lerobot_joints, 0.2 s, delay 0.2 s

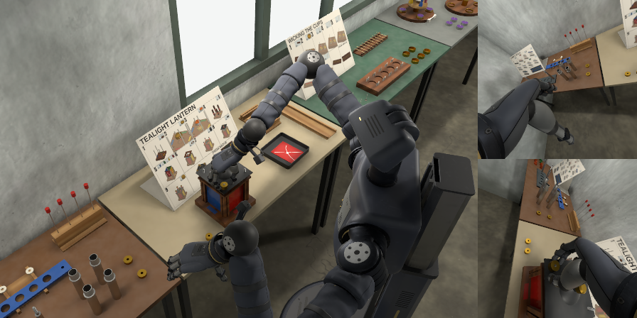R joints 121 40 -119 117 77 -46 52, 508 -85 190, 0 -1 -100, 84 54 -1, 28, tips 15 25 124, 24 68 126, 6 68 125, -10 41 64, -22 40 58. L joints 67 63 -18 119 76 -113 38, 442 343 348, 0 0 -100, -100 0 0, 96, tips 15 12 123, 21 -106 124, 4 -106 125, -13 -107 122, -28 -104 102. Torso joints 605. Base. Camera 205 870 1287, 18 -69 -70, -97 -26 0
{"right_j1.pos": 120.6, "right_j2.pos": 39.7, "right_j3.pos": -119.1, "right_j4.pos": 117.3, "right_j5.pos": 77.5, "right_j6.pos": -46.1, "right_j7.pos": 52.3, "right_grip.pos": 29, "right_thumb_x.pos": 14.9, "right_thumb_y.pos": 25.3, "right_thumb_z.pos": 124.5, "right_index_x.pos": 24.0, "right_index_y.pos": 68.3, "right_index_z.pos": 125.7, "right_middle_x.pos": 6.4, "right_middle_y.pos": 67.6, "right_middle_z.pos": 125.0, "right_ring_x.pos": -9.8, "right_ring_y.pos": 41.0, "right_ring_z.pos": 64.4, "right_little_x.pos": -21.8, "right_little_y.pos": 39.7, "right_little_z.pos": 58.1, "left_j1.pos": 67.5, "left_j2.pos": 63.5, "left_j3.pos": -18.3, "left_j4.pos": 119.3, "left_j5.pos": 76.3, "left_j6.pos": -113.4, "left_j7.pos": 37.7, "left_grip.pos": 100, "left_thumb_x.pos": 15.0, "left_thumb_y.pos": 12.0, "left_thumb_z.pos": 123.1, "left_index_x.pos": 21.1, "left_index_y.pos": -105.7, "left_index_z.pos": 124.2, "left_middle_x.pos": 4.0, "left_middle_y.pos": -106.2, "left_middle_z.pos": 125.3, "left_ring_x.pos": -12.6, "left_ring_y.pos": -106.9, "left_ring_z.pos": 121.5, "left_little_x.pos": -28.2, "left_little_y.pos": -104.4, "left_little_z.pos": 102.2, "t1.pos": 605.5, "forward.pos": 0.0, "left.pos": 0.0, "turn_left.pos": 0.0}

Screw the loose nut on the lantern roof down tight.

{"right_j1.pos": 107.0, "right_j2.pos": 44.4, "right_j3.pos": -105.0, "right_j4.pos": 107.0, "right_j5.pos": 105.0, "right_j6.pos": -47.1, "right_j7.pos": -7.1, "right_grip.pos": 29, "right_thumb_x.pos": 14.9, "right_thumb_y.pos": 24.6, "right_thumb_z.pos": 124.6, "right_index_x.pos": 24.0, "right_index_y.pos": 68.2, "right_index_z.pos": 125.7, "right_middle_x.pos": 6.4, "right_middle_y.pos": 67.3, "right_middle_z.pos": 125.0, "right_ring_x.pos": -9.8, "right_ring_y.pos": 40.0, "right_ring_z.pos": 65.4, "right_little_x.pos": -20.9, "right_little_y.pos": 39.7, "right_little_z.pos": 59.5, "left_j1.pos": 67.2, "left_j2.pos": 63.6, "left_j3.pos": -18.2, "left_j4.pos": 119.4, "left_j5.pos": 76.2, "left_j6.pos": -113.2, "left_j7.pos": 37.7, "left_grip.pos": 100, "left_thumb_x.pos": 15.0, "left_thumb_y.pos": 12.0, "left_thumb_z.pos": 123.1, "left_index_x.pos": 21.1, "left_index_y.pos": -105.7, "left_index_z.pos": 124.2, "left_middle_x.pos": 4.0, "left_middle_y.pos": -106.2, "left_middle_z.pos": 125.3, "left_ring_x.pos": -12.6, "left_ring_y.pos": -106.9, "left_ring_z.pos": 121.5, "left_little_x.pos": -28.2, "left_little_y.pos": -104.4, "left_little_z.pos": 102.2, "t1.pos": 606.5, "forward.pos": 0.0, "left.pos": 0.0, "turn_left.pos": 0.0}
